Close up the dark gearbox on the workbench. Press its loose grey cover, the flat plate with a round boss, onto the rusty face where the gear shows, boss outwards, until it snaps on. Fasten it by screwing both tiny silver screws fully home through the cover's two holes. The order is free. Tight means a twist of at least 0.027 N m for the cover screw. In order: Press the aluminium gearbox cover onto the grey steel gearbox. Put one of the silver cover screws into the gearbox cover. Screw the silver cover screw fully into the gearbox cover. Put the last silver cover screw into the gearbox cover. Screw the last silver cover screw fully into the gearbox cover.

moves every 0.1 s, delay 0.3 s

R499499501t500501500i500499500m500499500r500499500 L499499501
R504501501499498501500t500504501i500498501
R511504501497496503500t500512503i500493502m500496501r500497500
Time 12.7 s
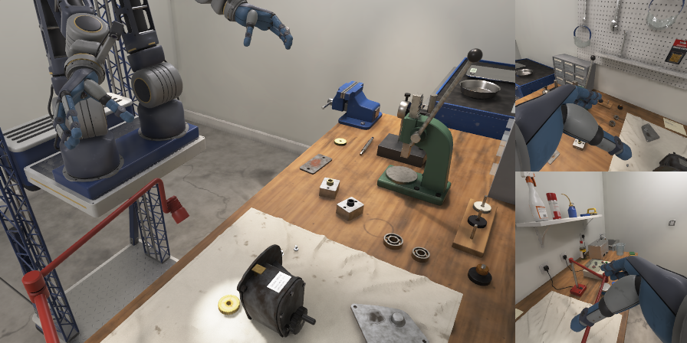C533 R437570394565557450446489417081t513490603i518589604m503590605r489590602e379520504 L504562486520555419403500476081t513510603i518411604m503411605r489410602e402522562

R519509501494493506500t500502501i500498501m500497500
R527511501492489508500i500498500m500499500r500499500
R532513501492487509500t500499500i500501500m500501500r500497500
R533514502491487509500t500515502i500492502m500497501r500495500
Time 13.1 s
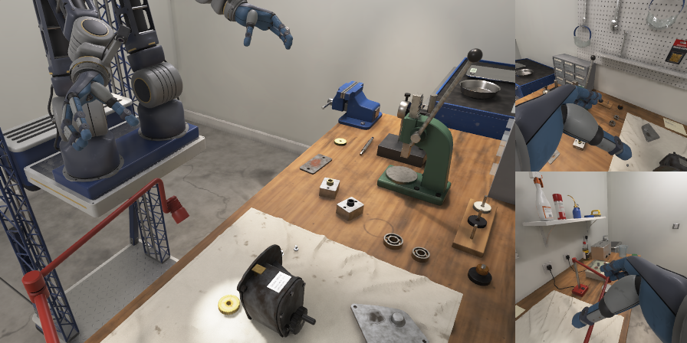C533 R442572394565558451451483414076t513497605i518584606m503587606r490587602e380520501 L504562486520555419403500476081t513510603i518411604m503411605r489410602e402522562

R533514502491487508500t500503500i500496500m500496500
R533514502491487509500t500501499i500498499r500495500
R533513502491487509500t500496498i500502498m500497499r500496500
R533513502491487509500t500500499i500499499m500496499r500496500
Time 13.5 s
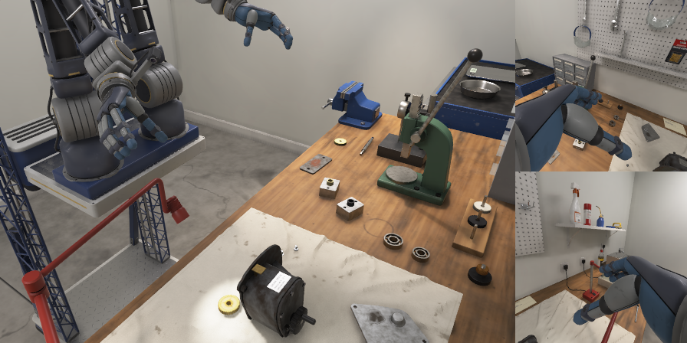C533 R457579395567561456472466410067t513503606i518580607m503585606r490583602e385519490 L504562486520555419403500476081t513510603i518411604m503411605r489410602e402522562

R533513502491487509500t500503500i500495500m500496500r500496500
R533514502491487509500t500504500i500494500m500495500r500496500
R533514502491487509500t500505500i500494500m500495500r500496500
R532513501491487509500i500495500m500495500r500496500
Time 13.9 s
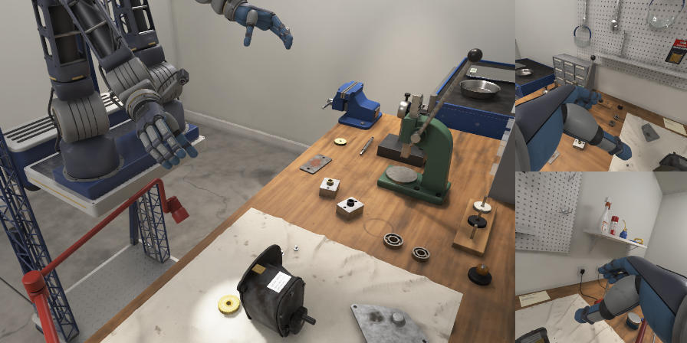C533 R472585396566564461496451413067t513500605i518579605m503580605r490578602e393520479 L504562486520555419403500476081t513510603i518411604m503411605r489410602e402522562

R532513501491487508500t500504500i500496500m500495500r500496500
R532514502491487508500t500505500i500497500m500498500r500494500
R531515501491487509500t501520498i500489499m500494499
R530516500491488509500t500504500i500496500m500495500r500496500
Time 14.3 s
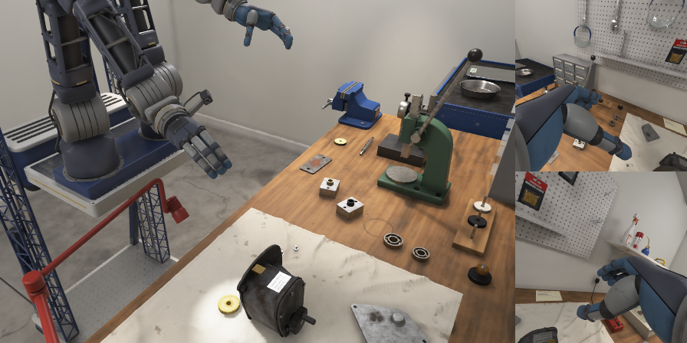C533 R487592396564568465520441422056t513505605i518572605m503574605r490573602e401523469 L504562486520555419403500476081t513510603i518411604m503411605r489410602e402522562

R530517500491488509500t500502500i500496500m500495500r500497500
R529518500491487509500t500501500i500498500m500499500r500495500
R530521499493489509500t501518497i500489499m500496500
R533526497497492509500t500503500i500496500m500495500r500496500
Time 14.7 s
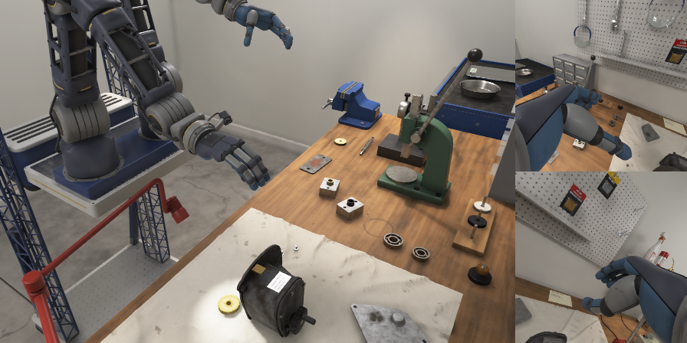C533 R501600396561572467542436436041t513514604i518566605m504569605r490568602e410529460 L504562486520555419403500476081t513510603i518411604m503411605r489410602e402522562

R535530496501495510500t499500500i500498500r500496500
R536533495503496510500t499495501i500500501m500496500r500496500
R535535495504497510500t500500501i500498500m500496500r500495500
R532537493504498510500t500503500i500496500m500496500r500496500
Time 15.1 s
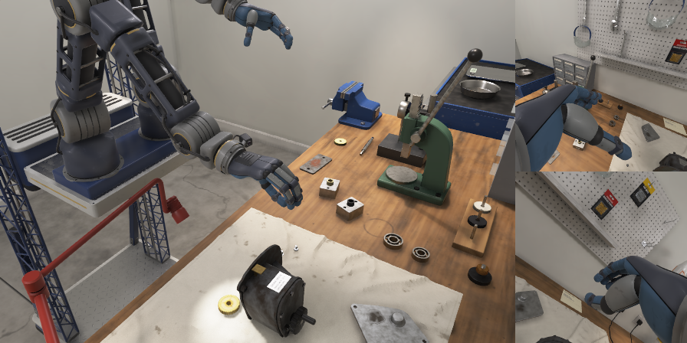C533 R515612395553579471559440446029t513521604i518560605m504564605r490563602e421537451 L504562486520555419403500476081t513510603i518411604m503411605r489410602e402522562

R532538493503497509500t500504500i500496500m500496500r500495500
R531539492503497509500t500504500i500496500m500496500r500496500
R531538492503497510500t500504500i500496500m500496500r500495500
R531538493503497510500t500504500i500496500m500496500r500496500
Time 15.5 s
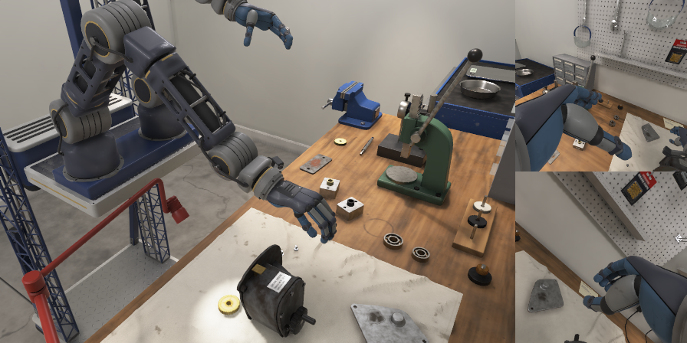C533 R530629392542588478570453446025t513521604i518557605m504560605r490558602e435550446 L504562486520555419403500476081t513510603i518411604m503411605r489410602e402523562

R531539493504498510500t500504500i500496500m500496500r500496500
R531539492504498509500t500504500i500496500m500496500r500496500
R527533493502498508500t500504500i500496500m500496500
R520524494501498506500m500496500
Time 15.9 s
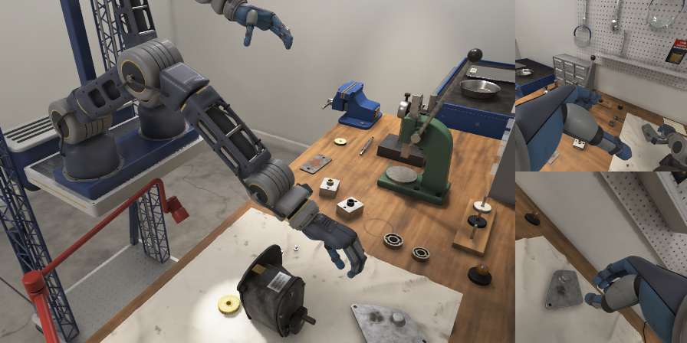C533 R544647389528595484579468447016t513526604i518553605m504555605r490553602e450569444 L504562486520555419403500476081t513510603i518411604m503411605r489410602e402523562

R513513498501499503500t501510497i500495498m500498499
Rt503523490i499487495m500494498
Rt500506498i500496499m500499500
R499498500t501512495i500493498m500496499
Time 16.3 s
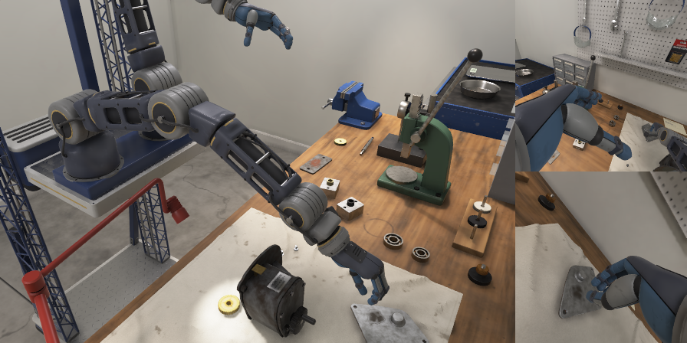C533 R553659386519597488583478448007t513530604i518548605m504551605r490550602e458588444 L504562486520555419403500476081t513510603i518411604m503411605r489410602e401523562

Rt500491503i500503501m500501501
R499504500500500500500m500501501
R499513500500501501500t500491503
R498519501501502501500
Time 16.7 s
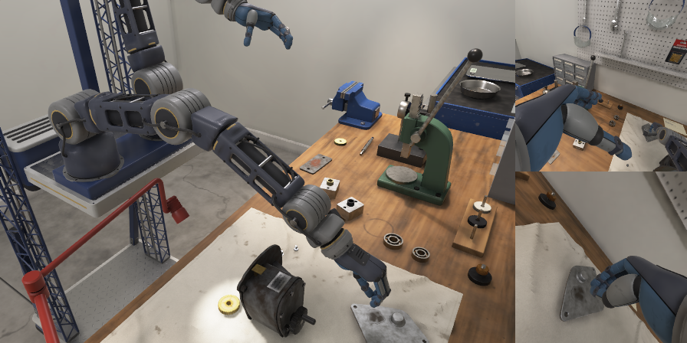C533 R554659386519597488583477448000t513538602i518546604m504547604r490550602e458589444 L504562486520555419403500476081t513510603i518411604m503411605r489410602e401523562

R498520502
R499517501500501500500
R499512500500501500500
R499509501
